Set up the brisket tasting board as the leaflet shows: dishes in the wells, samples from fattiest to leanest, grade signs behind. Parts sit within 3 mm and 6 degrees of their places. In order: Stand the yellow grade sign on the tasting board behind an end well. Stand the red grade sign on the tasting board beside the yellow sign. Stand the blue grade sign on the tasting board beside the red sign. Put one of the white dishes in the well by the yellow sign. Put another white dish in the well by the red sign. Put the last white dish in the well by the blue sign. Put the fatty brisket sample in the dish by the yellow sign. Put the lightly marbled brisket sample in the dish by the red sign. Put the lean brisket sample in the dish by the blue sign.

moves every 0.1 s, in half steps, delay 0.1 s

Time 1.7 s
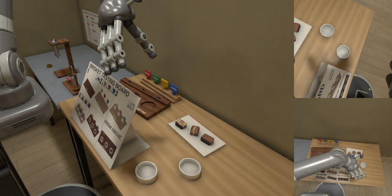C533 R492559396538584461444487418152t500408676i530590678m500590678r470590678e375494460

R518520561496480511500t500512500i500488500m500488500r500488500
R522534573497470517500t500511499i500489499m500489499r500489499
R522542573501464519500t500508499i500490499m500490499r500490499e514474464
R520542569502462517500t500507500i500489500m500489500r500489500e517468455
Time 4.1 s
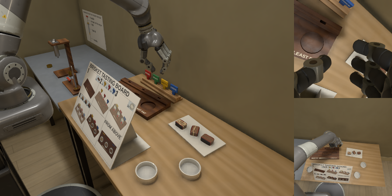C533 R514602474529596502592473470030t500470675i530523678m500523678r470523678e408490449

R516532556480464502500t500501501i500503501m500503501r500503501
R515532557479462504500t500501500
R518534557479462504500t500500501
R518534557481464505500i500501500m500501500r500501500
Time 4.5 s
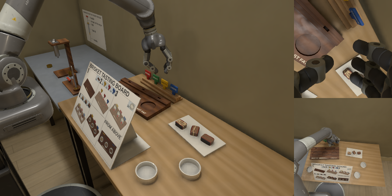C533 R518609486527596495596473503029t500473675i530524678m500524678r470524678e415498458

R516534560480464507500
R517536563480464507500
R519540567482464508500
R520542569482462511500
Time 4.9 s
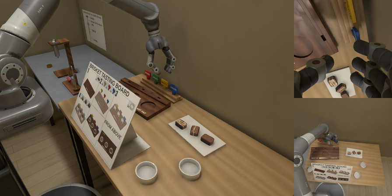C533 R522617500524596487593481533029t500473676i530525678m500525678r470525678e422511467

R521548570485464510500
R520552569489466510500
R514552555494474506500
R512546535498486503500
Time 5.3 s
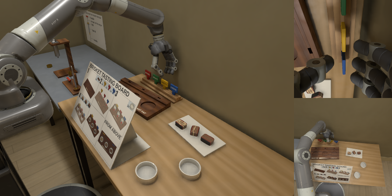C533 R526628515520596482582494558029t500473676i530525678m500525678r470525678e433529474

R504530516502494501500
R502514504
hold
R502504501i500502500
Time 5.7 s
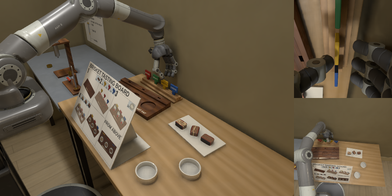C533 R527634518521596483579494561028t500473676i530524678m500524678r470525678e436536475

Rm500501500
hold
R500500500497500501500
R497502494i500503500
R492508486m500501500
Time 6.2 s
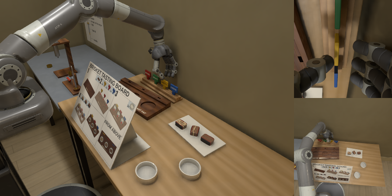C533 R527634518521596484578493562028t500473676i530524678m500524678r470525678e435536475

R493518489499500502500i500501500
R498528496i500499500
R500534500
R500534500
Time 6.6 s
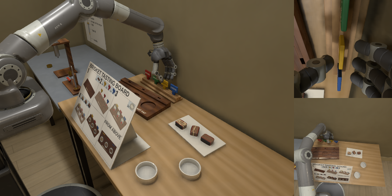C533 R526638516520596483578494562029t500473676i530526678m500525678r470525678e435536476

R499524497
R501512498
R501506498
hold
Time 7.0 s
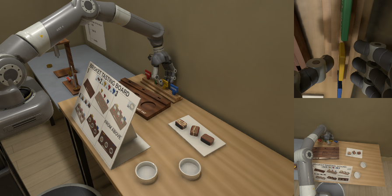C533 R526644516520596483578495562029t500473676i530525678m500525678r470525678e436539476

hold
hold
Rt500505500i500495500m500495500r500495500
hold
Ri500495500m500495500r500495500
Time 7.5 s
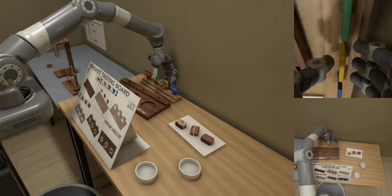C533 R526644516520596483578494562026t500475676i530523678m500524678r470523678e436539476

Rt500505500i500495500m500494500r500494500
Rt500505500i500495500m500495500r500495500
Ri500495500m500495500r500494500
Rt500505500i500495500m500494500r500494500
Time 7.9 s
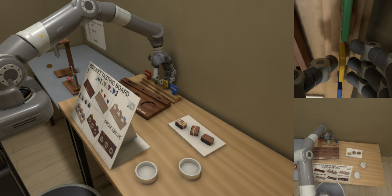C533 R526644516520596483578494562014t500480676i530517678m500517678r470517678e436539476

Rt500505500i500495500m500494500r500494500
Ri500495500m500494500r500494500
Rt500499500i500495500m500494500r500494500
Rt500501499i500499499m500499499r500499499
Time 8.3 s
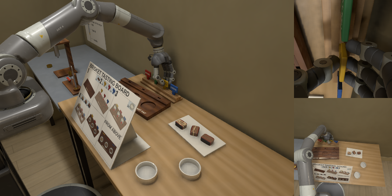C533 R526644516520596483578494562005t500483676i530513678m500512679r470511679e436539476

R500500500t500505498i500499499m500498499r500499499
Rt500510496i500499498m500498498r500499498
Ri500498499r500497499
Ri500497499m500496498r500496498
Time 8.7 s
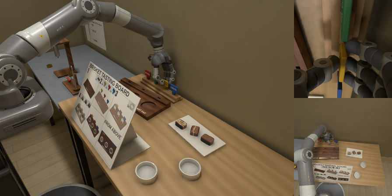C533 R526644516520596483578494562004t500484676i530512678m500511678r470511678e436539476

hold
Ri500496499
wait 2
R500494500
R500486500
R500478500
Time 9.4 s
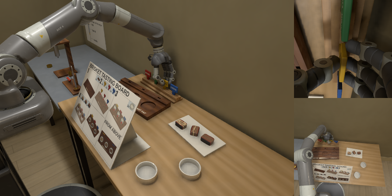C533 R526644516520596483578494562004t500484675i530512678m500511678r470510678e436539476

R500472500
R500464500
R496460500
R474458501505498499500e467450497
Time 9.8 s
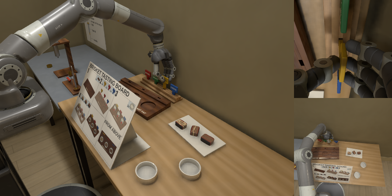C533 R526637516521596483578494562004t500484675i530512678m500511678r470510678e435535476

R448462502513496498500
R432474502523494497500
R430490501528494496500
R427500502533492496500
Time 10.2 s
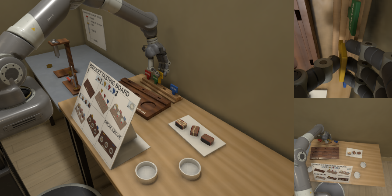C533 R516630517523597493576487563004t500484675i530512678m500511678r470510678e426520472

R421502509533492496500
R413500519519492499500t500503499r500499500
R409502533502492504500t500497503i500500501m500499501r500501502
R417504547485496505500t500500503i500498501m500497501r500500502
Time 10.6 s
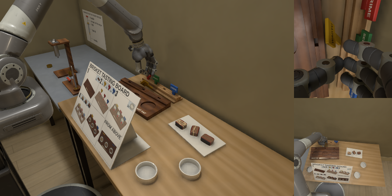C533 R499630519525596515572471563000t500490673i530509677m500510677r470507676e418504463

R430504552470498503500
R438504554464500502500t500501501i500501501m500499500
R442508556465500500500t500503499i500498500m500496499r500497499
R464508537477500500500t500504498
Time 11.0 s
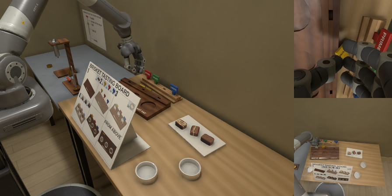C533 R482631529522597499571485569000t500488676i530508678m500509679r470507678e406510474

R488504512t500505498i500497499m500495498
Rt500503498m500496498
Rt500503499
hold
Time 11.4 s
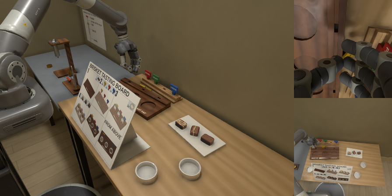C533 R478632534522597489571492570000t500489676i530506678m500509679r470505678e403516479

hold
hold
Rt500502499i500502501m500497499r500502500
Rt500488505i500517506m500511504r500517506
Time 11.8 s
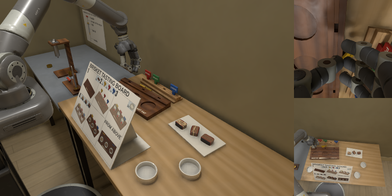C533 R478632534522597489571492570000t500489676i530506677m500509679r470505678e403516479

Rt500464509i500563507m500532507r500563507
Rt500434505i500589496m500559505r500589497
Rt500434499i500599474m500565498r500600474
Rt500452494m500546495
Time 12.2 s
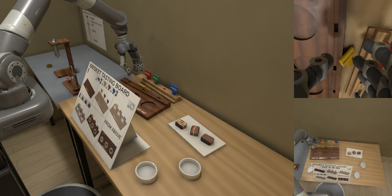C533 R478632534522597489571492570077t500449685i530574684m500549687r470573684e403516479

Rt500472492i500534478m500530492r500532480
Rt500484494i500512490r500511491
hold
R500500500500504500500t500499498m500498499r500506495
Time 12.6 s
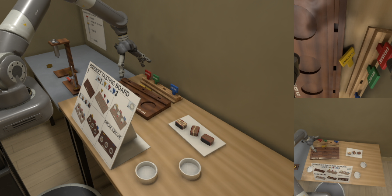C533 R478632534522597489571492570150t500413678i530622659m500587679r470619662e403516479

R500500500500516496500t500509499m500489500
R499500502501528491500t500510499
R497500501502532489500t500510499m500490499
R499500502503532488500t500508499m500490499
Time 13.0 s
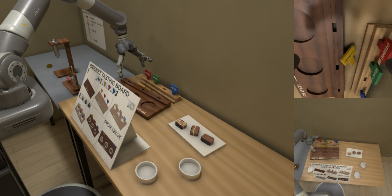C533 R478632534524596487579489561139t500418677i530625657m500580679r470624658e401517481

R502500501503534488500t500507499m500490499
R500500500503534488500t500506500m500489500
R499500502503532488500t500507500m500488500
R499498502503530488500t500507500m500488500
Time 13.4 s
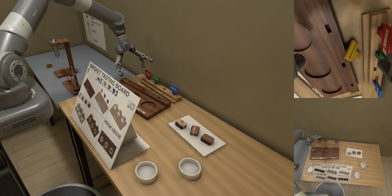C533 R478632534528594482590480538118t500426676i530625657m500568678r470624658e396521484

R499500502503532488500t500508500m500488500
R502500501504532486500t500508500m500488500
R502500501504530486500t500509500m500488500
R502498501504530486500t500509500m500489500
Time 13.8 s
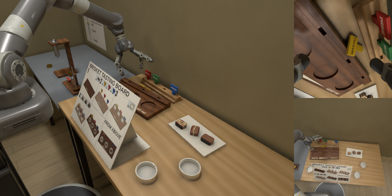C533 R478632534532592477594470515097t500434676i530625657m500553678r470624658e392526488

R501500503505532484500t500509500m500495500
R501500503506532485500t500510500m500496500
R502500501506530485500t500510500
R503500499506530482500t500509500
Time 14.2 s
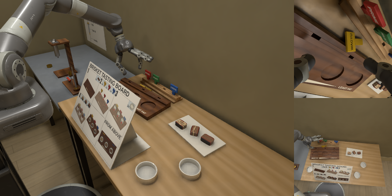C533 R478631535536589472591460490078t500443676i530625657m500544678r470624658e388531491

R503500502506528482500t500501500i500499501m500496500r500501499
R502502504506528482500t500503500i500496503m500492499r500499501
R503502502507530483500t500505500i500499500m500501500r500501499
R502502501507530483500t500505500i500501499m500502500
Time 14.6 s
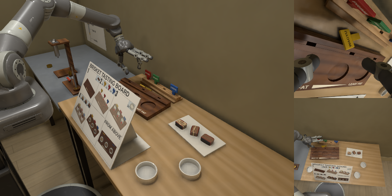C533 R479631535541585467580450468068t500449676i530624658m500540678r470623658e384538493

R502502501508528482500t500500499
R503504502508528482500t500503500r500502498
R504504500507528481500t500502500
R505506499507528481500
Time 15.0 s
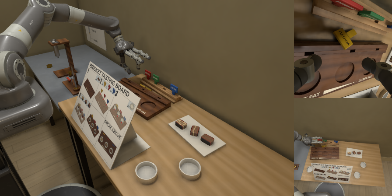C533 R479632535544582463563443448066t500453676i530625656m500542678r470623659e382544495

R504508500509526480500r500503497
R504508500509526480500
R504508500509526480500
R505512499509526480500
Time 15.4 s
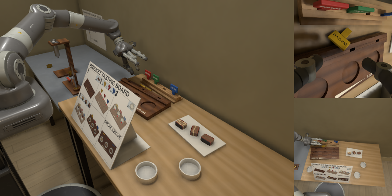C533 R480633535548577458542438433064t500455676i530625657m500542678r470623659e381552497

R507512500509526480500
R505514499510526478500
R508516498510524478500
R506520497510524478500
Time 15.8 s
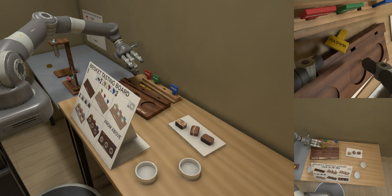C533 R482636535551573454517439422064t500455676i530625657m500542678r470623659e380560498

R507522495511524477500
R507526495513524478500
R508534493513524478500
R512538491509520480500
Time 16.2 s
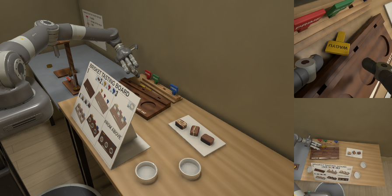C533 R483641534554568450491446416064t500455676i530625657m500542678r470623659e380569499

R511534493504512489500
R507524495
hold
hold
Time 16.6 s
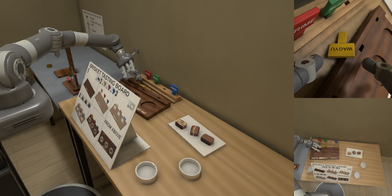C533 R486648533555565448477451416064t500455676i530625657m500542678r470623659e383576499

hold
R500500500
R501502498
R510510492e497512498
R517518487501500498500e499512497
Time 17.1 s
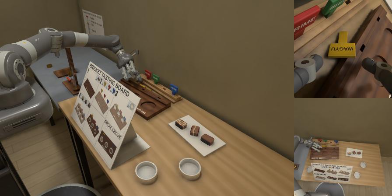C533 R486648533555565448478451416064t500455676i530625657m500542678r470622659e383576499

R519520483e501512498
R516518484
R514518485
R512510491
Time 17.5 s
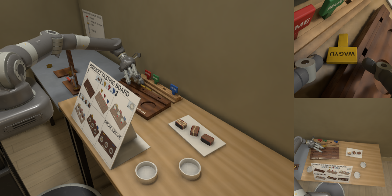C533 R489652529555565448477452415064t500455676i530625657m500542678r470622659e383579499

R507508492
R504508493
R502508497499500502500
Rt500497500
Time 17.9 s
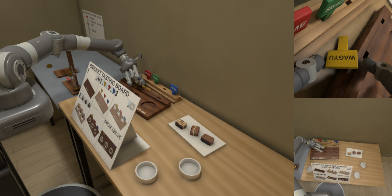C533 R491653528556565449478452415062t500457676i530625657m500542678r470622659e383580499

hold
Rt500496501
R500506496
R499500495t500495501
R497498494
Rt500496501
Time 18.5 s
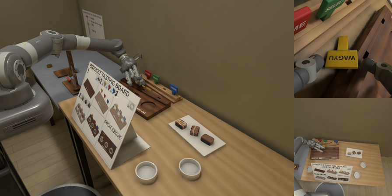C533 R491653528556566449478452415063t500456676i530625657m500542678r470622659e383579499

R499504497
R499508497
R499510497
hold
Rt500498500
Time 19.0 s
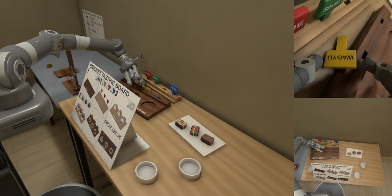C533 R491653528556565449478453415064t500455676i530625657m500542678r470622659e383579499

R499508497
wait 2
R499500497499498502500
R499496497503494502500
R501494498506486506500
R501492498509480508500
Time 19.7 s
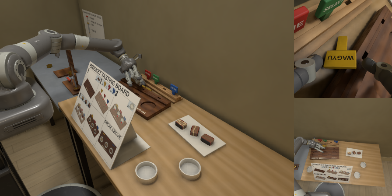C533 R491653528557566451480454414064t500454676i530625657m500542678r470622659e381578499

R499498497509478508500t500501500
R498504496509478508500
R498506499506486506500t500502500
R501506498
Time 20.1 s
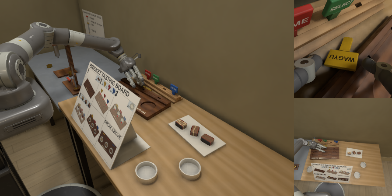C533 R491653527559573465497459409065t500454676i530625657m500542678r470622659e373569499

hold
hold
hold
hold
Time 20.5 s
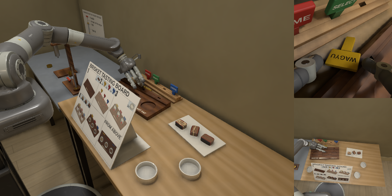C533 R491653527559574467499460408063t500455676i530625657m500542678r470622659e373568498

R500502500t500504500m500496500r500502498
Rt500505500m500495500
R500504500t500505500
Rt500505500m500495500
Rt500505500m500500501
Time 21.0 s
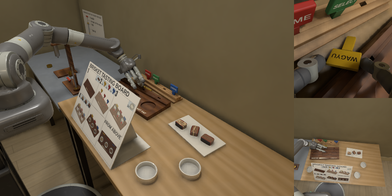C533 R491654528559574467499460408055t500460676i530625657m500538678r470621660e373568498

Rt500502500i500499501m500497500
Rt500504499i500494505m500492498r500499500
R501502498i500493506m500491498r500496504
Rt500505499i500493506m500490498r500494505
Ri500492506m500491499r500495504
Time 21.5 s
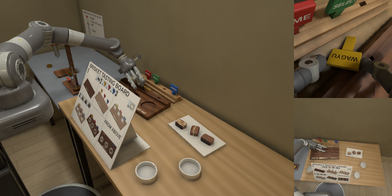C533 R491654527559573467498460408054t500461676i530620661m500538678r470617663e373568498

Ri500492506r500495503
Ri500492506r500496503
Ri500492505
R502498501i500493504r500495503
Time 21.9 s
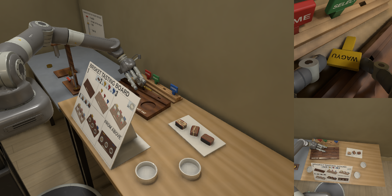C533 R491654527559573467498460409053t500461676i530611668m500538678r470612667e373568499

R502494501r500498501
R502488501i500495503
R500484500t500505499i500495503m500493499r500497502
R500476500t500505499m500495499r500495503
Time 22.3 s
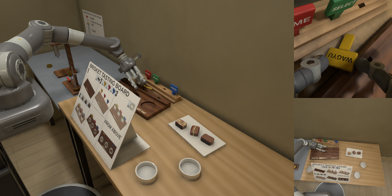C533 R491652528559574467499460408041t500465675i530603673m500529677r470609669e373567498

R498474499t500505499i500497501m500496499
R498476499t500503501i500523483m500498501r500518486
R498486499t500502501i500524483m500499502
Rt500502501m500498501
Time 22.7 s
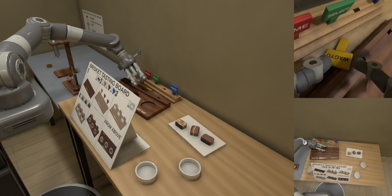C533 R491647527559574467499460408033t500469675i530611667m500526677r470614666e372564498

Rt500504501m500496501
Rt500504500m500495500
Rt500504500m500495500
Rt500505500m500495500
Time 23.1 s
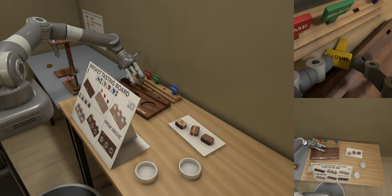C533 R491647527559574467499460408026t500473676i530624657m500522678r470625657e372564498

Rt500505500m500495500
Rt500505500m500495500
Rt500505500m500495500
Rt500505500m500495500
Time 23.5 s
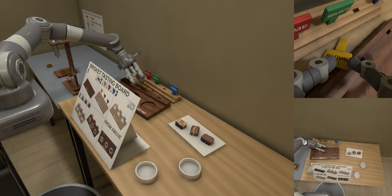C533 R491647527559574467499460408016t500478676i530624657m500516678r470625657e372564498

Rt500505500m500495500
Rt500505500m500495500
Rt500505500m500495500
Rt500505500m500495500
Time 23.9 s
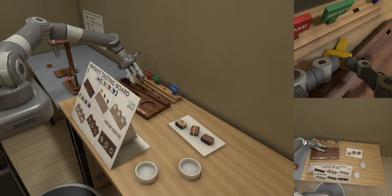C533 R491647527559574467499460408005t500483676i530624657m500511678r470625657e372564498

R503498495500502500500t500494500m500510500
R513498482501506503500t500484500m500519500
R524500475500512504500t500477500m500527500
R529506482499514506500t500479500m500522500
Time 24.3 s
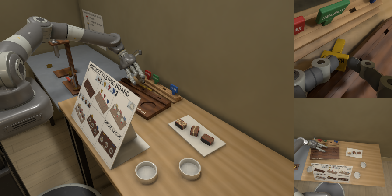C533 R492647525557574465496460408020t500477676i530624657m500520678r470625657e373563498

R527512493499514506500
R519516495
R512518495500504500500
R504514498
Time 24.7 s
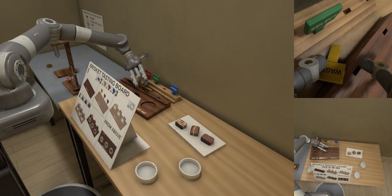C533 R497650523552576460490459409054t500460676i530624657m500538678r470625657e383566499

R499508497
R496504495500502500500
R491502495501508498500
R487502495503514495500
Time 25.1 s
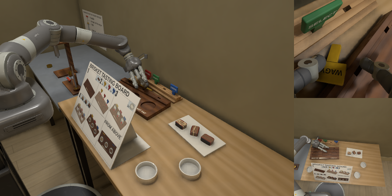C533 R497651522551576459488459410055t500460676i530624657m500538678r470625657e383567499

R485502494504520493500
R483502493504524493500
R484500495502526492500
R486500496503526490500
